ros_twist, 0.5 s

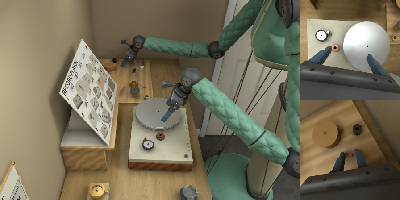R 909 -271 848, 54 1 -84, 3 -100 0, 32. L 510 335 1009, 42 0 -91, 0 -100 0, 110. Base. Camera 411 1253 1790, 15 -77 -62, -98 -22 4

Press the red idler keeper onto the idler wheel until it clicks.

right_twist: {linear: {x: 0.000, y: -0.001, z: -0.001}, angular: {x: 0.00, y: 0.00, z: 0.00}}
right_gripper: {position: 0.000}
left_twist: {linear: {x: 0.000, y: 0.000, z: 0.000}, angular: {x: 0.00, y: 0.00, z: 0.00}}
left_gripper: {position: 0.110}
cmd_vel: {linear: {x: 0.000, y: 0.000}, angular: {z: 0.000}}
